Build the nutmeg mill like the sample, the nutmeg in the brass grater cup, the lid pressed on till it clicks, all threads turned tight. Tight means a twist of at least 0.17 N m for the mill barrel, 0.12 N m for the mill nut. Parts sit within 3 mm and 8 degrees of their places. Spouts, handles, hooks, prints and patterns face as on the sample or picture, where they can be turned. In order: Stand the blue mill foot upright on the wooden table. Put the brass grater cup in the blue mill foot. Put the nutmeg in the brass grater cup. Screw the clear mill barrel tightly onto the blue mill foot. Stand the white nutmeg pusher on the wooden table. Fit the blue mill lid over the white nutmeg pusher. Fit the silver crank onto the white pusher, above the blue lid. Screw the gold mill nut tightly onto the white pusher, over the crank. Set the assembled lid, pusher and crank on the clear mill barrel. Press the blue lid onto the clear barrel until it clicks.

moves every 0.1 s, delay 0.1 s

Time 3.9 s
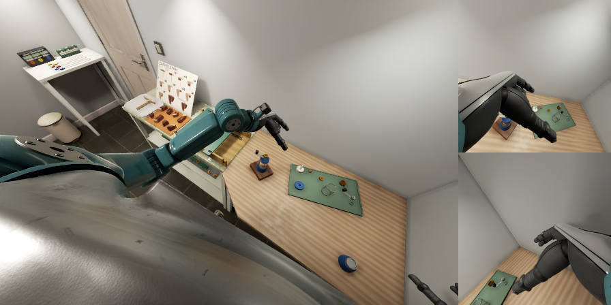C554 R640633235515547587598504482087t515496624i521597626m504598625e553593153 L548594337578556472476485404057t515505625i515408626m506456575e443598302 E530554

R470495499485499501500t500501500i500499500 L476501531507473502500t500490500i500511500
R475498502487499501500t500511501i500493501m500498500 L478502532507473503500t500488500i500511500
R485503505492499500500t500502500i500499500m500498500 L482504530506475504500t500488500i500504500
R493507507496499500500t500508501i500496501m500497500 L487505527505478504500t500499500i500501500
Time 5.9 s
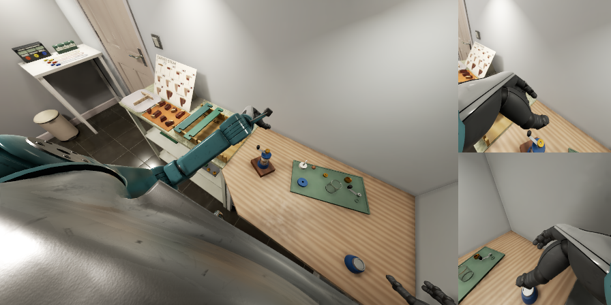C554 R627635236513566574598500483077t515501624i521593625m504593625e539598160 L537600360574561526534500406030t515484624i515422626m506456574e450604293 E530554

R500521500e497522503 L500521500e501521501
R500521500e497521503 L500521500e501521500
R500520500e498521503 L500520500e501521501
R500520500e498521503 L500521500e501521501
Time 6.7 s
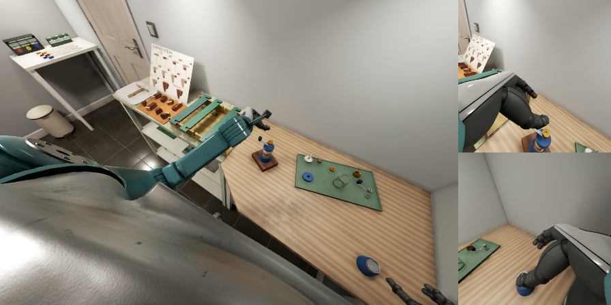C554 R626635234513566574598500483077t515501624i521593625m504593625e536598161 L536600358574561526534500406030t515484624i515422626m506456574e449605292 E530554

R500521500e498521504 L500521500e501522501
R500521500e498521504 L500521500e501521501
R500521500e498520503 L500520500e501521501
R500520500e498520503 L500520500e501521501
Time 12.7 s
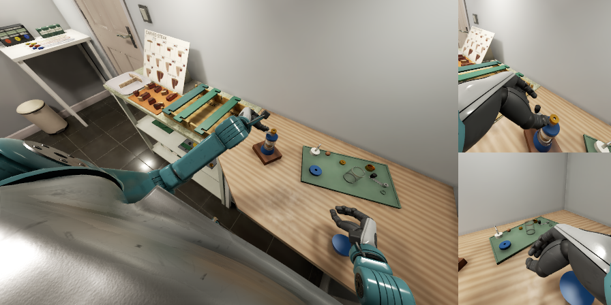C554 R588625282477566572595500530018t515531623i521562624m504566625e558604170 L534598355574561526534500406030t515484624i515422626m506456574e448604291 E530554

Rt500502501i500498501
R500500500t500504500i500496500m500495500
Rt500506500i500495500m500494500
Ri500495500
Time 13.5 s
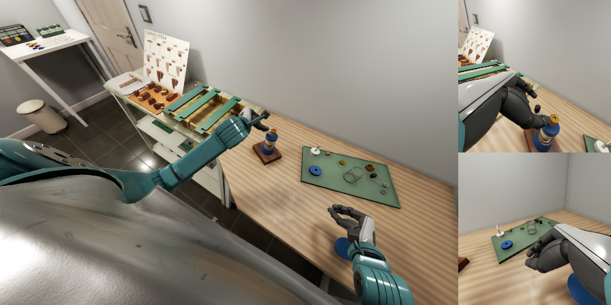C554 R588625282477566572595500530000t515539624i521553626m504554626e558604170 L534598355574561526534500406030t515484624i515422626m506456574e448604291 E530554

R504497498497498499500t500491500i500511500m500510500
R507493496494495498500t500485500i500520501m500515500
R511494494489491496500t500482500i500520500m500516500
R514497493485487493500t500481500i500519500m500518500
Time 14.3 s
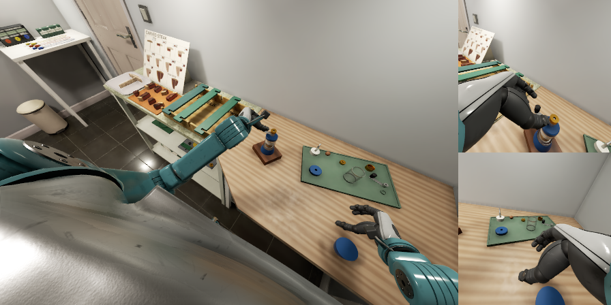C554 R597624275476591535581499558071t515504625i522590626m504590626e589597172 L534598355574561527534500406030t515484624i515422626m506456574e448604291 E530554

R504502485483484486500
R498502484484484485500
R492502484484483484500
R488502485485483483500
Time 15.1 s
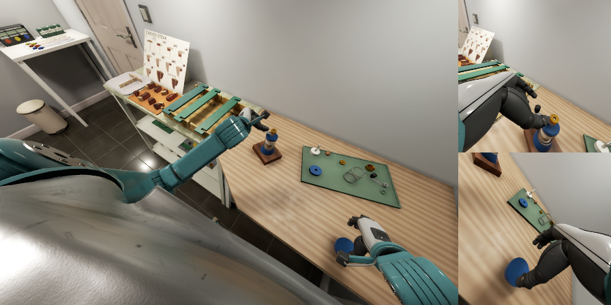C554 R593627260520598491544499590078t515500625i522593626m504593626e600591176 L534598355574561526534500406030t515484624i515422626m506456574e448604291 E530554

R495511492494490489500
R499511495497495494500
R500508498499498498500
hold
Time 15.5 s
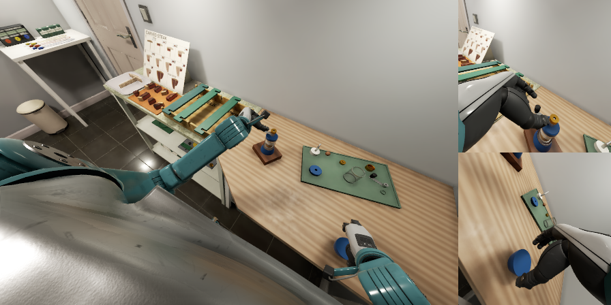C554 R592631258532594488534500594078t515500625i522593626m504593626e599591174 L534598355574561526534500406030t515484624i515422626m506456574e448604291 E530554

hold
hold
R503507500e503497499
R505514499e503497497
R506518499e500498496
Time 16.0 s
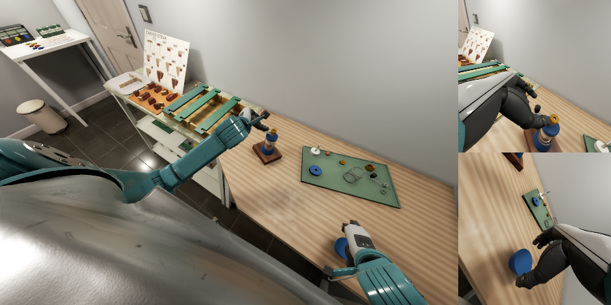C554 R593633258532594488534500594078t515500625i522593626m504593626e600590174 L534598355574561526534500406030t515484624i515422626m506456574e448604291 E530554

R505517499e499499496
R504513499e499499498
R503509499e500499498
R501505500
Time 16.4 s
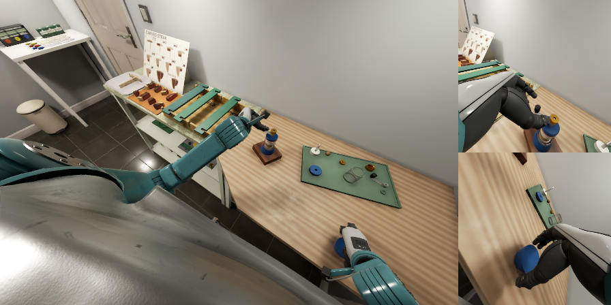C554 R595640257532594488534500594078t515500625i522593626m504593626e600590173 L534598355574561526534500406030t515484624i515422626m506456574e448604291 E530554

hold
R500500500
Rt500501500i500499500m500498500
Rt500504500i500497500m500495500
hold
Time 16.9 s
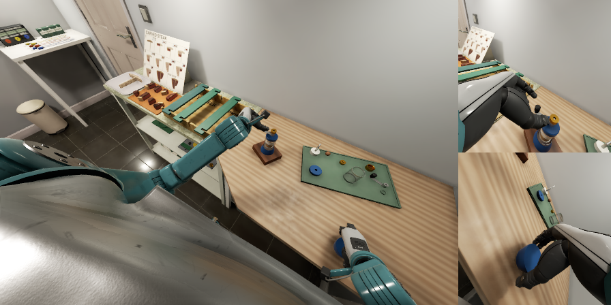C554 R595641257532594488534500594076t515501625i522592626m504592626e600590172 L534598355574561526534500406030t515484624i515422626m506456574e448604291 E530554

Rt500504500m500495500
Rt500503500i500497500m500495500
Rt500504500m500495500
Rm500495500
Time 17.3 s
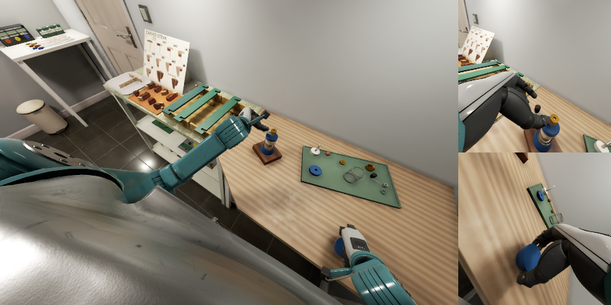C554 R595641257532594488534500594067t515505625i521589626m504585626e600590172 L534598355574561526534500406030t515484624i515422626m506456574e448604291 E530554

Rt500504500i500497500m500495500
Rt500503500m500495500
Rt500504500i500497500m500499500
Ri500497500
Rt500499500i500497500
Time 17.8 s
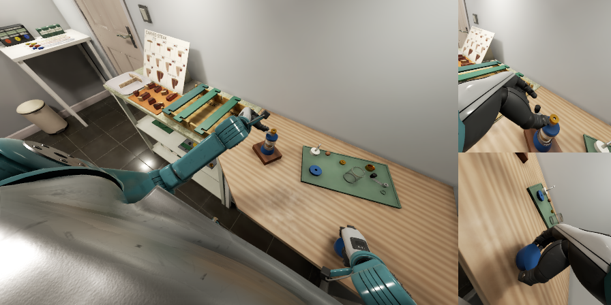C554 R595641257532594488534500594060t515509625i521585626m504582626e600590172 L534598355574561526534500406030t515484624i515422626m506456574e448604291 E530554

Ri500497500
Ri500496500
hold
Ri500496500
Rt500503500i500498499m500498499
Rt500510500i499494499m500496499
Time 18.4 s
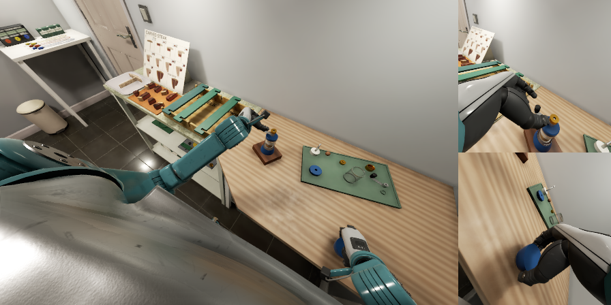C554 R595641257532594488534500594059t515508625i521581626m504582626e600590172 L534598355574561526534500406030t515484624i515422626m506456574e448604291 E530554

Rt501517499i499490499m500494499
Rt501519498i499489499m500494499
R500500500t501519498i500487499m500492499
Ri500486498m500491499
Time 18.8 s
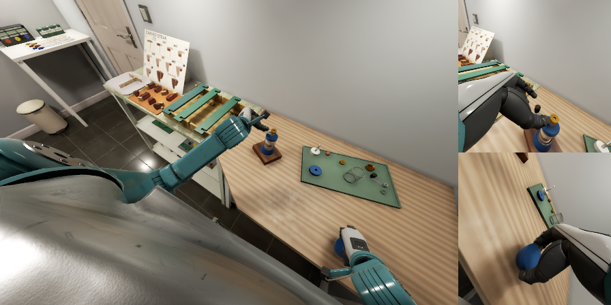C554 R595641257532594488534500594054t516511625i521579626m504580626e600590172 L534598355574561526534500406030t515484624i515422626m506456574e448604291 E530554

R500500500
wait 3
R501497499500500501500
R501493499501500503500
R501492502503500507500
R500493507504499511500
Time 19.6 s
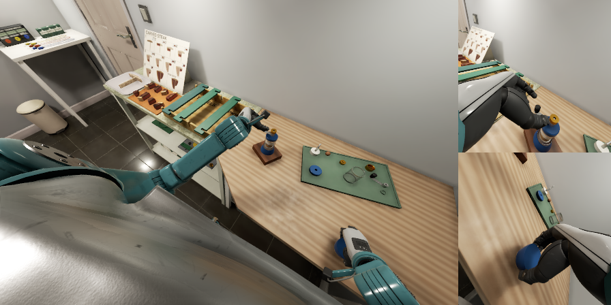C554 R595639257529595489534500594054t516510625i521579625m504580626e602588171 L534598355574561526534500406030t515484624i515422626m506456574e448604291 E530554

R499493513506499517500
R499494518508499522500
R499496520509498525500t499519497m501493498
R499499522509497527500
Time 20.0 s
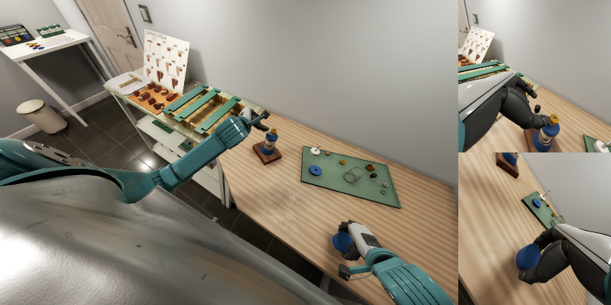C554 R593637263502600499533500595054t516510625i521579625m504580626e607582171 L534598355574561526534500406030t515484624i515422626m506456574e448604291 E530554

R499500523509496528500
R498500524509496528500
R498501523508497527500
R499502523508497526500t502519498i499488498e505502518
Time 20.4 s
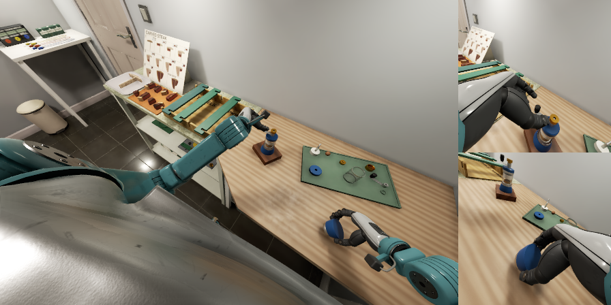C554 R591637274461592510527501596054t514510624i522579625m504580625e613578176 L534598355574561527534500406030t515484624i515422626m506456574e448604291 E530554

R500503522507497525500e495515519
R499503521506498524500e487525521
R497504518506498521500e484525520
R497506514505499517500
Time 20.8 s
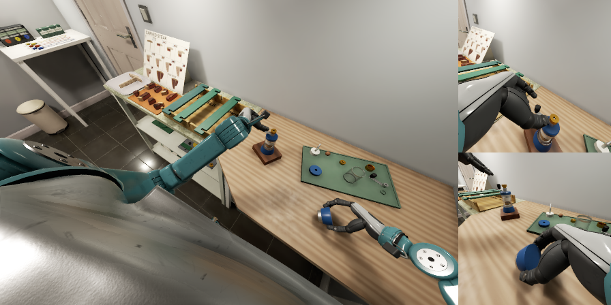C554 R590638283431570516523501597054t514510624i521579625m504580625e609586185 L534598355574561526534500406030t515484624i515422626m506456574e448604291 E530554

R498506510503499513500t503519498
R498505508503499511500
R499503505502499507500
R499501502
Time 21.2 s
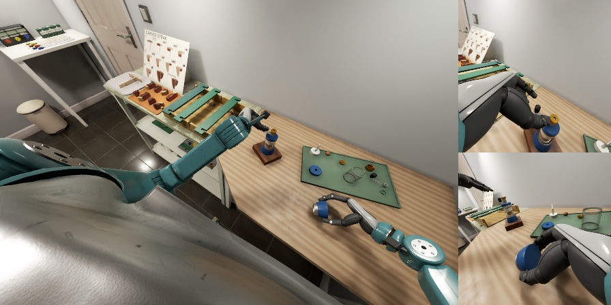C554 R588640288418555518521500598054t514510624i521579625m504580625e604592191 L534598355574561526534500406030t515484624i515422626m506456574e448604291 E530554

hold
hold
hold
R501502500
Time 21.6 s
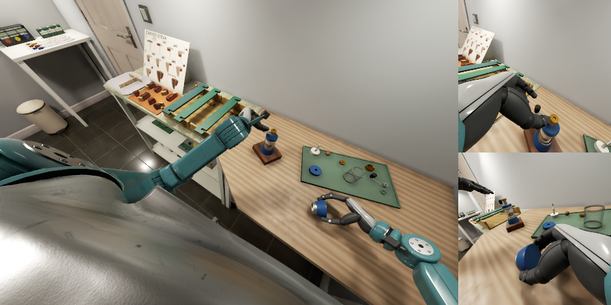C554 R588640288418554518521500598054t514510624i521579625m504580625e604592191 L534598355574561526534500406030t515484624i515422626m506456574e448604291 E530554

R501504500
R500504500
R499503500t504519498m500493499
R500503500
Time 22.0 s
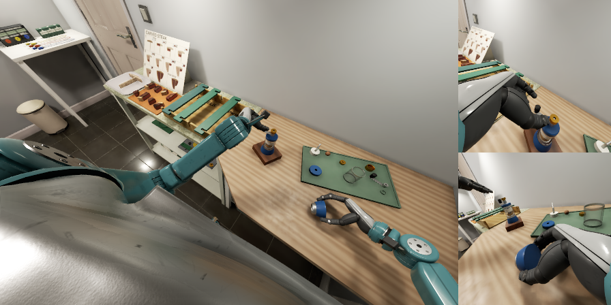C554 R588642288418554518521500598054t516510624i521579625m504580625e603593192 L534598355574561526534500406030t515484624i515422626m506456574e448604291 E530554

R501499500
Rt499519498
hold
R499499500
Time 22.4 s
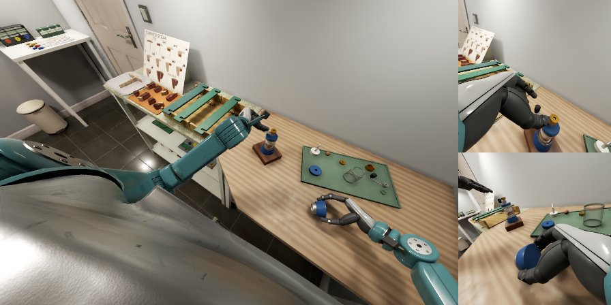C554 R588641288418555518521500598054t516510624i521579625m504579625e603593192 L534598355574561526534500406030t515484624i515422626m506456574e448604291 E530554

hold
hold
R500500500t500513499i500492499m500496499
R500500499t500503500i500498500m500499500
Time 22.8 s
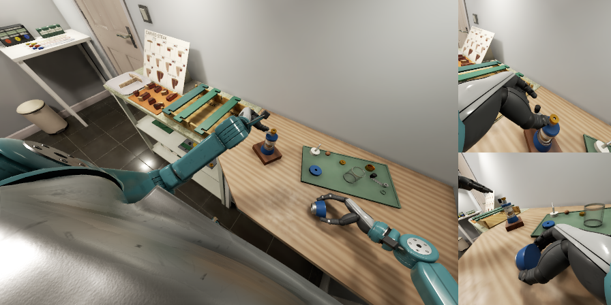C554 R588641288418554518521500598054t516510624i521579625m504580625e603593192 L534598355574561526534500406030t515484624i515422626m506456574e448604291 E530554

Rt500499500i500501500m500501500
Rt500498500i500501500m500501500
Rt500498500i500502500m500502500
Rt500498500i500502500m500503500
Rt500494500i500508500m500508500
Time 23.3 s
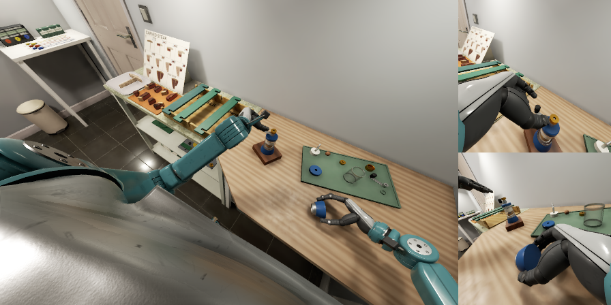C554 R588641288418554518521500598059t516507624i521581625m504582625e603593192 L534598355574561526534500406030t515484624i515422626m506456574e448604291 E530554

Rt500493500i500511500m500510500
Rt500495500
hold
hold
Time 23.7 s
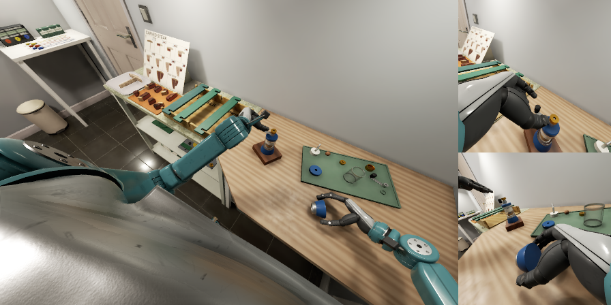C554 R588641288418554518521500598076t516501624i521592625m504591625e603593192 L534598355574561526534500406030t515484624i515422626m506456574e448604291 E530554

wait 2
R500500499
hold
R500499499
R499499499499500498500
R498499500497500490500
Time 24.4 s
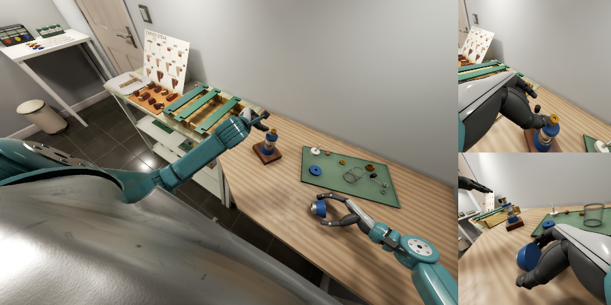C554 R588641287418555518521500598077t515501624i521592625m504592625e603593191 L534598355574561526534500406030t515484624i515422626m506456574e448604291 E530554

R497498500496500482500
R496497501495500478500
R495497501495500476500
R494497501495500474500
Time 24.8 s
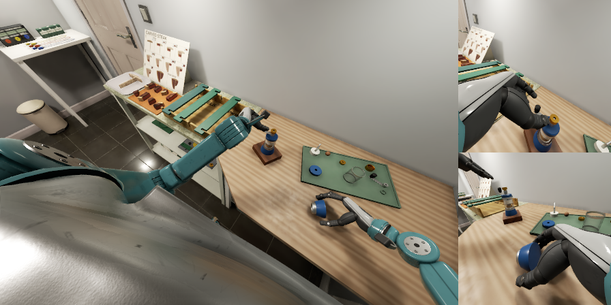C554 R587641287436576513521501598077t515501624i521592625m504592625e610585188 L534598355574561527534500406030t515484624i515422626m506456574e448604291 E530554

R494498501494500473500
R494498501494500471500
R494499502493500469500
R494500502493500467500
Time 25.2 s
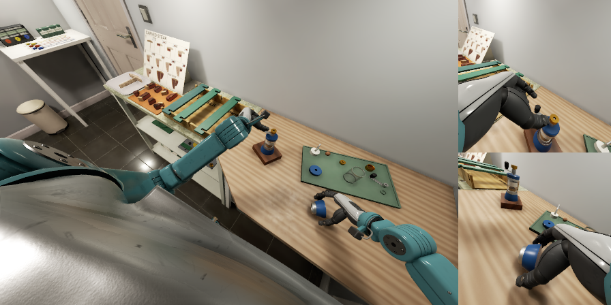C554 R585641287472596505520500598077t516501624i521592625m504592625e609588191 L534598355574561527534500406030t515484624i515422626m506456574e448604291 E530554

R494500503493500466500
R494500502493500467500
R494500502494500468500
R495502502494500469500
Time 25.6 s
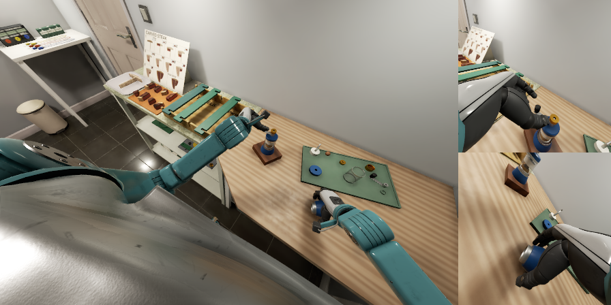C554 R584641288520598495521500598077t516501624i521592625m504592625e600596201 L534598355574561527534500406030t515484624i515422626m506456574e448604291 E530554

R496502502493500470500e480511528
R496502501493500472500e481508526
R496502501494500474500e481507522
R496503500495500476500e483506519
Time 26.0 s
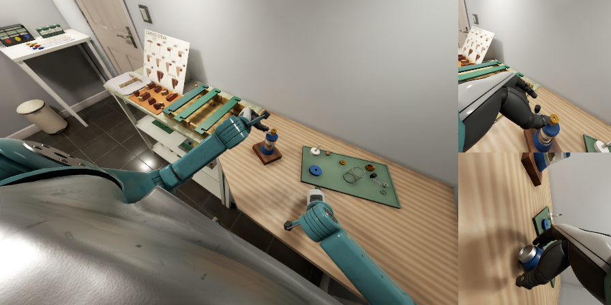C554 R584642288559580487521501598077t516501624i521592625m504592625e591600212 L534598355574561527534500406030t515484624i515422626m506456574e448604291 E530554

R497503501496500480500
R499502501498500489500
R500500500
hold
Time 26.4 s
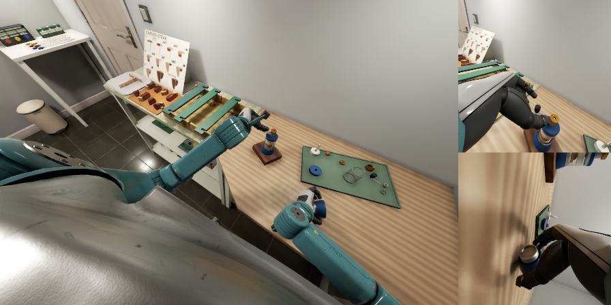C554 R584642288576563483521500598077t516501624i521592625m504592625e588601216 L534598355574561526534500406030t515484624i515422626m506456574e448604291 E530554

R500500500500500500500
Rt500504500i500497500m500497500
R500501502500499500500t500506500i500495500m500495500
R501501503500498500500t500506500
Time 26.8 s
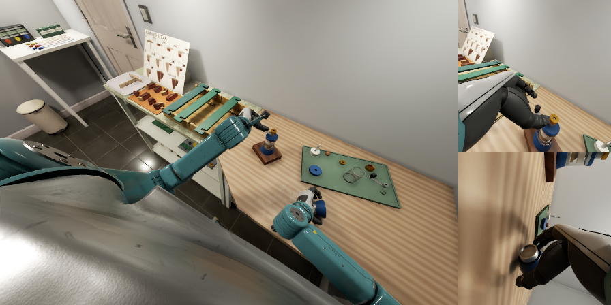C554 R584642288576563484521500598074t516502624i521591625m504591625e588601216 L534598355574561526534500406030t515484624i515422626m506456574e448604291 E530554

R501501503t499506500i500495500m500495500
Rt499505500i500495500m500495500
Rt500505500i500495500m500495500
R500500500t500505500i500495500m500495500
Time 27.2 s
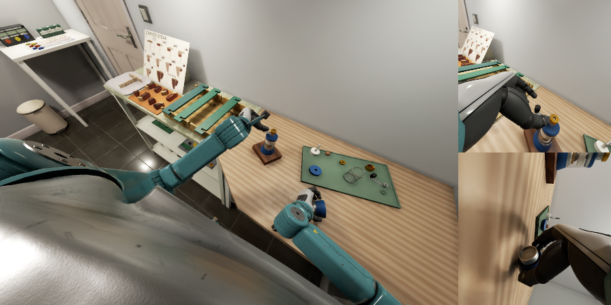C554 R584642289576563485520500598061t515509624i521585625m504585625e588601217 L534598355574561526534500406030t515484624i515422626m506456574e448604291 E530554

Rt500500501i500495500m500495500
Rt500499500i500495500m500495500
Ri500495500m500500499
Rt500499500i500495500m500501500
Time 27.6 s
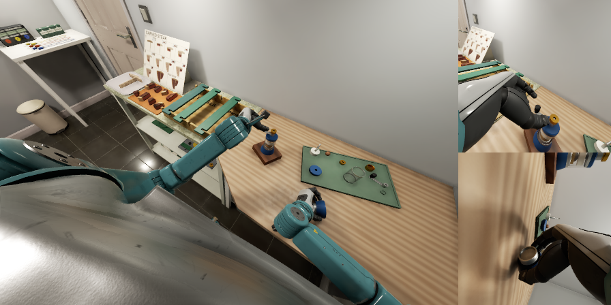C554 R584642289576563485520500598055t515509625i521579625m504580626e588601217 L534598355574561526534500406030t515484624i515422626m506456574e448604291 E530554

Ri500495500
Ri500495500
Rt500506500i500498500m500498500
Rt501514499i500494499m500496499
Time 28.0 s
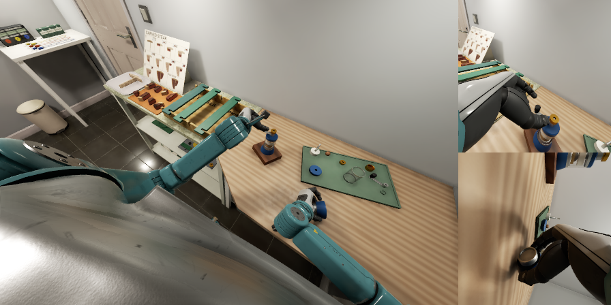C554 R584642289576563485520500598055t515508625i521574626m504582625e588601216 L534598355574561526534500406030t515484624i515422626m506456574e448604291 E530554

Rt501522498i500490498m500493499
Rt501521497i499487497
R500500500t501521497i499485497m500492499
hold
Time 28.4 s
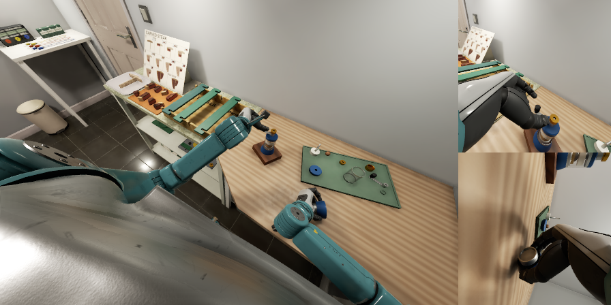C554 R584642289576563485520500598050t515512625i521575625m504580625e588601216 L534598355574561526534500406030t515484624i515422626m506456574e448604291 E530554

R500497500500500501500
R501493500500500503500
R500491501501500507500
R499490502503501513500
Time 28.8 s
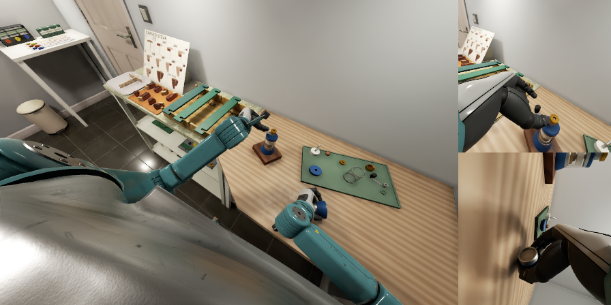C554 R584640289574566485520500598050t515512625i521574626m504579625e589601216 L534598355574561526534500406030t515484624i515422626m506456574e448604291 E530554

R498490503504502519500
R497490504505503523500
R497491504506504526500
R497493505507504528500
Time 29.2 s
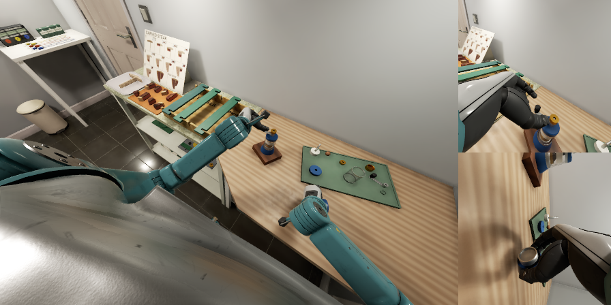C554 R582637291551585488523500597050t515512625i521574626m504579625e593600211 L534598355574561526534500406030t515484624i515422626m506456574e448604291 E530554

R497495505508505528500e511496484
R496498505509506528500
R496499505509506529500
R495499505509505529500
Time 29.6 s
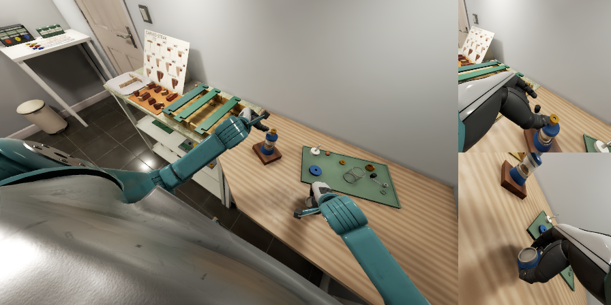C554 R579636293510599497530500595050t515512625i521574626m504579625e596598204 L534598355574561526534500406030t515484624i515422626m506456574e448604291 E530554

R496500504510505528500
R496501504511506527500
R496502504511506526500
R495503504511505525500
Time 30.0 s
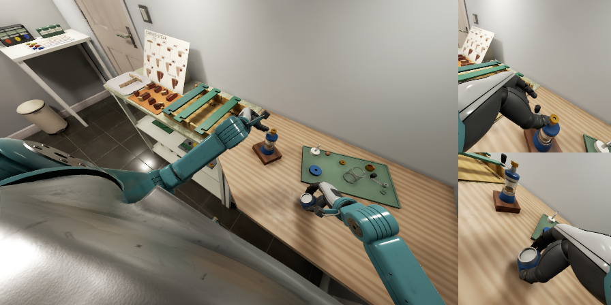C554 R575636296468594513538500592049t515512625i521574626m504579625e596598195 L534598355574561526534500406030t515484624i515422626m506456574e448604291 E530554

R495505503511505523500
R496506503510505521500
R496506503509505518500
R496506502509505517500
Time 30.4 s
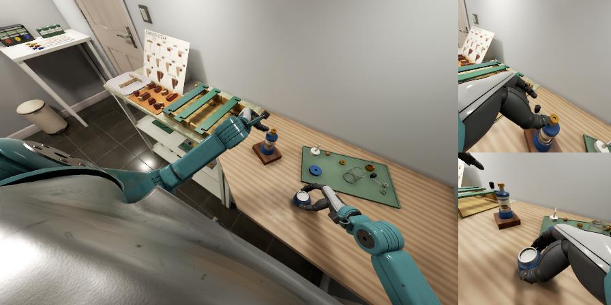C554 R572638298441575529545501589049t514512625i521574626m504579625e595598189 L534598355574561526534500406030t515484624i515422626m506456574e448604291 E530554

R495506502509504515500e503497496
R497505502507504512500e506496499
R499503501504503507500e505498500
hold
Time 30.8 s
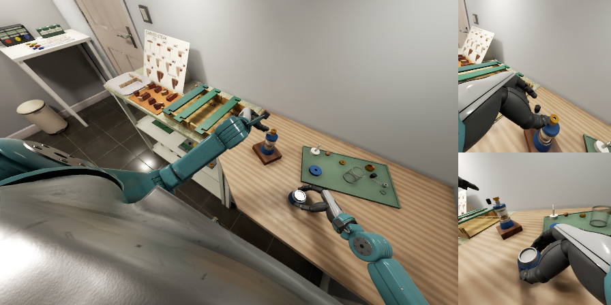C554 R570640299430558541550500586049t514512625i521574626m504579625e597597188 L534598355574561526534500406030t515484624i515422626m506456574e448604291 E530554

hold
hold
R492499505
R482498512
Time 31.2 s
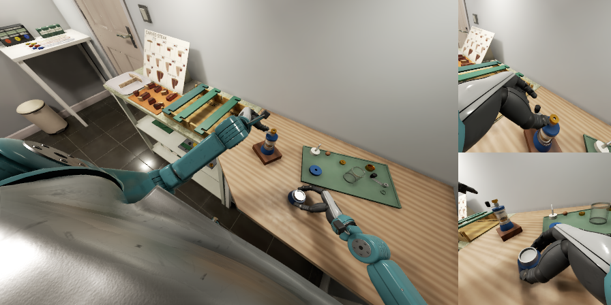C554 R570640299429558541551500586049t514512625i521574626m504579625e596598189 L534598355574561526534500406030t515484624i515422626m506456574e448604291 E530554

R473498518
R467497521
R464497522
R465498522
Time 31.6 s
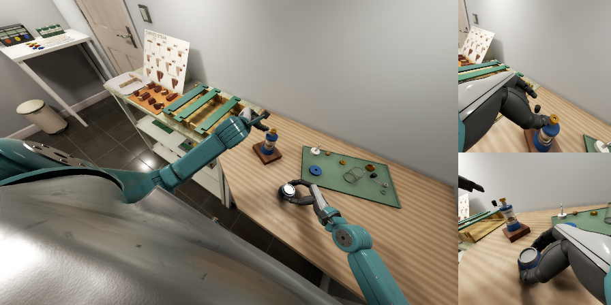C554 R557639307429557541550500586049t514512625i521574626m504579625e583605196 L534598355574561527534500406030t515484624i515422626m506456574e448604291 E530554

R470498520
R474498517
R480498513
R486498509
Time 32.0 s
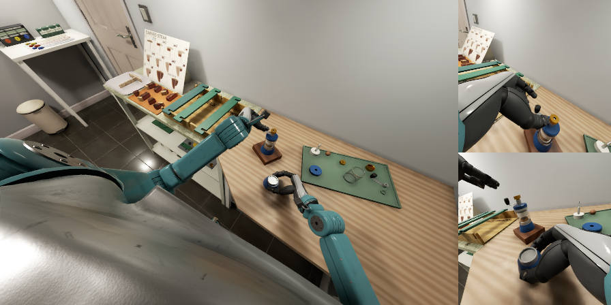C554 R545639316429558541550500586049t514512625i521574626m504579625e572609203 L534598355574561527534500406030t515484624i515422626m506456574e448604291 E530554

R493499505
Rt503521497
hold
R500499499
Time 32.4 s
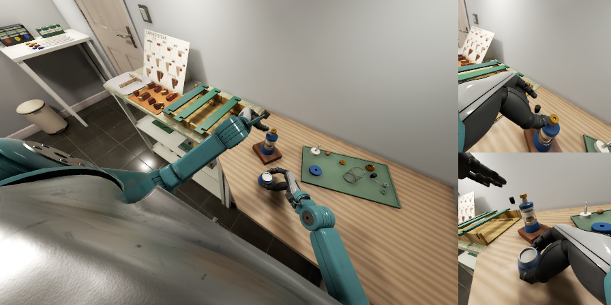C554 R542638317429558541550500586049t514512625i521574626m504579625e570609204 L534598355574561526534500406030t515484624i515422626m506456574e448604291 E530554

hold
B501499495
B502498485
B504497474
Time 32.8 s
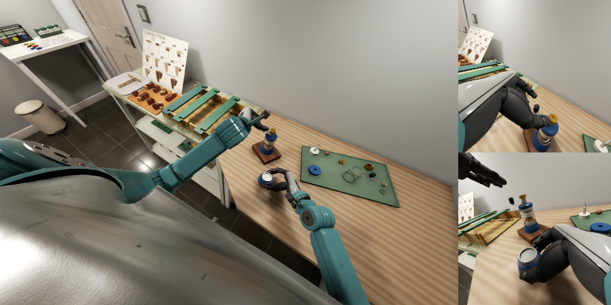C554 R542638317429558541551500586050t515512625i521574626m504579625e570609204 L534598355574561526534500406030t515484624i515422626m506456574e448604291 E530554

B505496464
B507495455
B508494447
B509493440
